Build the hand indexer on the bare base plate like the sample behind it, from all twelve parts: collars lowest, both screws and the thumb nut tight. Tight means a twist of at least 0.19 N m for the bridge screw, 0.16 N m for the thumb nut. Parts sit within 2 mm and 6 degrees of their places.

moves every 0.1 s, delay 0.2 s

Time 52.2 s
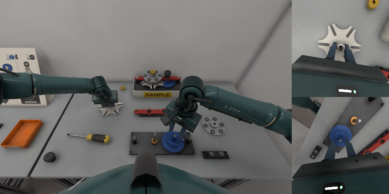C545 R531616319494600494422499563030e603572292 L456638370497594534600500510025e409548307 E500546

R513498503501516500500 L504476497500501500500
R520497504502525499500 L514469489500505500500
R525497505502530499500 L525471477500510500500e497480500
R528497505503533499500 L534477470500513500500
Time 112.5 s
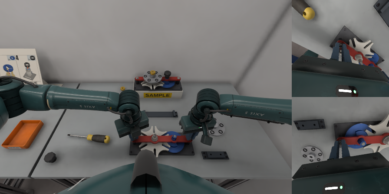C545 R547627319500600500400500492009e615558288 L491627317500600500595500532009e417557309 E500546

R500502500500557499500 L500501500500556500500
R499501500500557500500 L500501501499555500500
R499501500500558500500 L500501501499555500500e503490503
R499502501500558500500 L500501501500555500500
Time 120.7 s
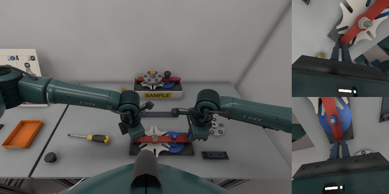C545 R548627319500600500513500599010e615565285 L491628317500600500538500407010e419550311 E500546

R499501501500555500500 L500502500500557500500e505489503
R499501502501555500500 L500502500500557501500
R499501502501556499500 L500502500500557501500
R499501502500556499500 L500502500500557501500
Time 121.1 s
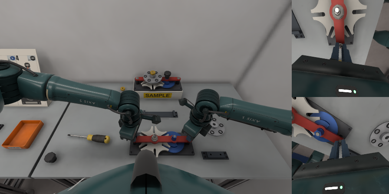C545 R548627319500600499579501561010e614568284 L491628317500600500461500408010e420547312 E500546

R499501502500556499500 L500502501500557501500
R500501502501555499500 L500502501500557501500
R500501502501555499500e498507496 L500501501499557501500
R500501502500555500500 L500501501500556501500
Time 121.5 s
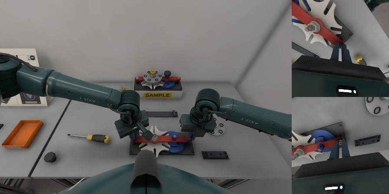C545 R547627319500600499599500487010e613572282 L490628317500600500407500464010e421543313 E500546

R500501502500556500500 L500501501500557501500
R500501502500556499500 L500501501500556500500
R500501502500555499500 L501501501500556500500
R500501502500554499500 L501501501500554500500
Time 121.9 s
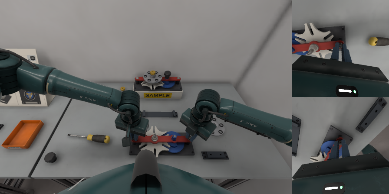C545 R547627319499600499561500421010e613576280 L490628317500600500409500542010e422541313 E500546

R500501502500538499500 L501501501500537500500e504493502
L501501501501517500500
hold
hold
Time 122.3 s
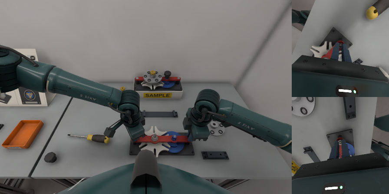C545 R547627319500600499495499400010e611580279 L490628317500600499458501591010e423539314 E500546

R500500500 L500500500500500500500
hold
hold
hold
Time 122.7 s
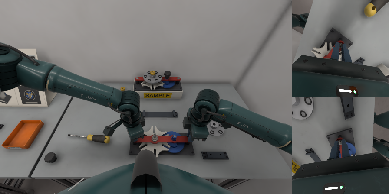C545 R547627319500600499493499400010e611580278 L490628317500600500462500592010e424538314 E500546

R500500501500500500510 L500500501500499500510
R500500501500500500508 L500500501500499500508
hold
hold
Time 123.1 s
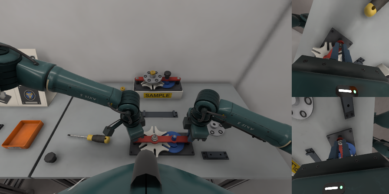C545 R547627319500600499493499400017e611580278 L490628317500600500461500592016e424538313 E500546

R500500500500495500500 L500500499500495500500
R500500500500477500500 L500501500500476500500
R500500500500458501500 L501500500500456500500
R500500500500447501500 L501500500500446500500
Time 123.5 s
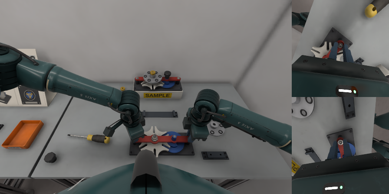C545 R547627319500600499499499400018e611580278 L490628317500600500455500589018e424538313 E500546

R501499500500445501500 L500499500500445499500
R501499500500446501500 L499500500500445499500
R500500500500446501500 L500500500500445499500e497503499
R499500500500445501500 L500500500500445500500
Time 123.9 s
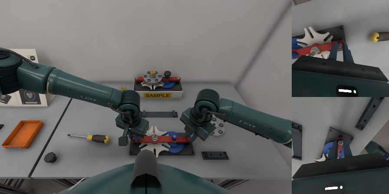C545 R547627319500600500567500425018e612576280 L490628317500600500406500535018e423541313 E500546

R500500500500445501500 L500500500500445500500
R500500500500445501500 L500501500500444500500
R500500500500446501500 L500500500500444499500
R500500500501445501500 L500500500500445499500
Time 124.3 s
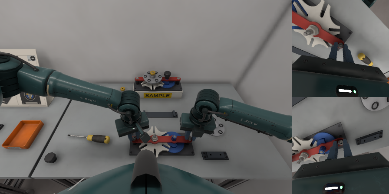C545 R547627319500600499600500494018e613572282 L490628317500600500409500458018e422543313 E500546

R500500500501445501500 L500500500500445500500e498505499
R500500500500446501500 L500500500500445500500
R500500500500446501500 L500500500500445500500
R500500500500445500500 L500500499500444499500
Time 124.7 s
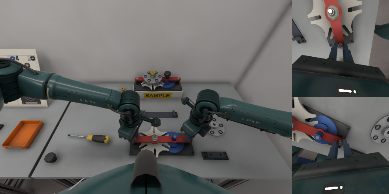C545 R547627319500600500575500566018e614569283 L491628317500600499466499406018e420546312 E500546

R500500500500445500500e502489505 L500500500500444499500
R500500500500445501500 L500500500500444500500
R501500500500445501500 L500501500500445500500e500506499
R500500500500445501500 L500501500500445500500
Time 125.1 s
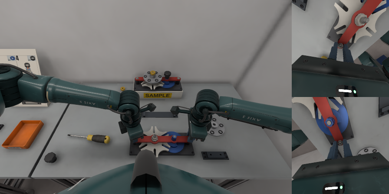C545 R547627319500600500507500600018e614565285 L491628317500600499544499410018e419550311 E500546

R500500500500446501496 L500500500500445500496
R500500500500446501500 L500500500500444500500
R500500500500445501500 L500500500500444500500
R500500500500445500500 L500500500500445500500
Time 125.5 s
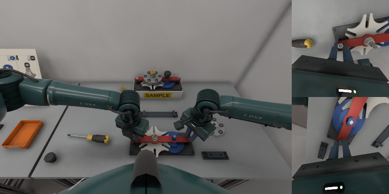C545 R547627319500600500434500575014e615562286 L491628317500600499595500468013e418553310 E500546

R500500500500446500500 L500501500500445500500e497508497
R500500500500445501500 L500501500501444500500
R500501500500450501500 L500501499500450500500
R500501500500469500500 L500502499500469500500
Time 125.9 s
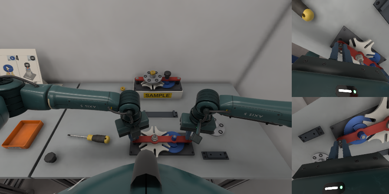C545 R547627319500600500400500507014e615560287 L491628317500600499589500545014e418557309 E500546

R500501500500489500500
L500503500
hold
R500501500500500500486 L500503500500500500486
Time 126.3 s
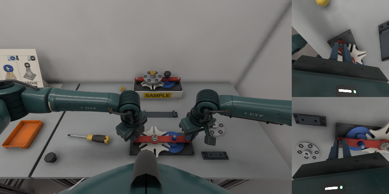C545 R547627319500600500405500470013e615558288 L491628317500600500566500575014e417560308 E500546

hold
hold
hold
hold
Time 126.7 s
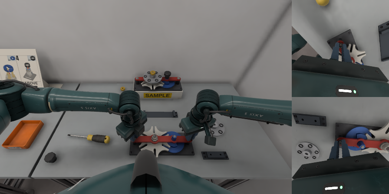C545 R547627319500600500405500469010e615558288 L491628317500600500565500576010e417560308 E500546

R500501500500514500500 L500503500500515500500
R500501500500535500500 L500503500500536500500
R500501500499550500500e500504499 L500503500500551500500e502489503
R500501500499555499500 L500503500500556501500
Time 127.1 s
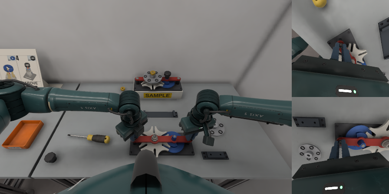C545 R547627319500600500402500482010e615558288 L491628317500600500575500566009e417560308 E500546

R500501500499555499500 L500503500500557501500
R500501500500555499500 L500503500499557500500
R499501500500555499500 L500503500499557500500
R499501500500554499500 L500503500500556500500
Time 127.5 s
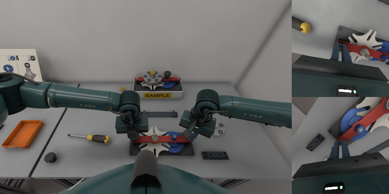C545 R547627319500600500417500556010e615561287 L491628317500600500600500495009e418555310 E500546

R499501501500554500500 L500503500500556500500e505488504
R499501501500555500500 L500503500500557501500
R499501501500555500500 L500503500500557501500
R499501501500555500500 L500503500500557500500
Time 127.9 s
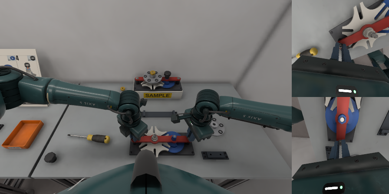C545 R548627319500600500481500598010e615564286 L491628317500600500567500425009e419551311 E500546

R499501501500555499500 L500503500500557500500
R499501501500554499500e499505498 L500502500500557500500
R499501501500555499500 L500502500500557501500
R499501502501555499500 L500502500500557501500
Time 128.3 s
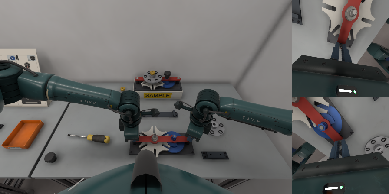C545 R548627319500600499556501583010e614567284 L490628317500600500494500400009e420548312 E500546

R499501502501555499500 L500502500500556500500
R499501502501555500500 L500502500500557500500
R500501502500555500500 L500502500500557501500
R500501502500554499500 L501502500500557501500e505492502
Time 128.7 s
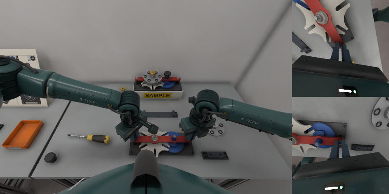C545 R547627319500600499598500518010e614570283 L490628317500600500424500435010e421545313 E500546

R500501502500555499500 L501502500500557501500
R500501502501555499500 L500502500500557501500
R500501502501555499500 L500502501500556501500
R500501502500555499500 L500502501499557501500
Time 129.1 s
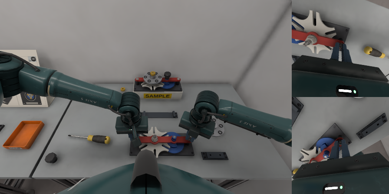C545 R547628319500600499582500443010e613575281 L491630317500600500400500509009e422543313 E500546

R500501502500555499500 L501502501500557501500
R500501502500554499500 L501502501500556500500
R500501502500541500500 L501502501500542500500
R500501501500520500500 L501502501500521500500
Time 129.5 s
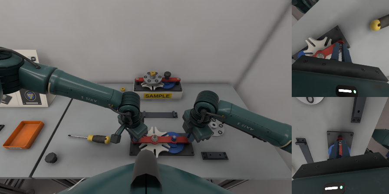C545 R547628319500600499518499402010e611579279 L491629317500600500436500577010e423541314 E500546

hold
hold
L500500501500500500500
hold
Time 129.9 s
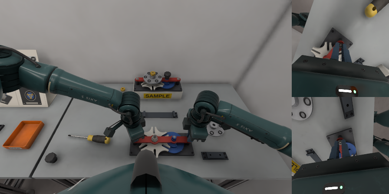C545 R547628319500600499490499400010e610582277 L490629317500600499460501591009e424540314 E500546

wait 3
R500501501500500500510 L500500500500500500510
R500501501500500500508 L500500500500500500508
L500501500
hold
R500500501501490500500 L500501500500491500500
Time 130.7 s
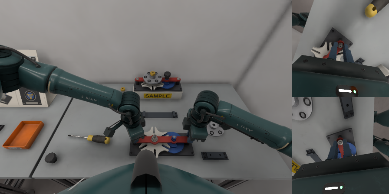C545 R547629319500600499490499400019e610582277 L490629317500600499460501591018e424540314 E500546

R500499501501469501500 L500501500501471500500
R501499501500453501500 L501501500501453499500
R501499501500446500500 L501501500500446499500
R500499500500445500500 L500500500499444499500
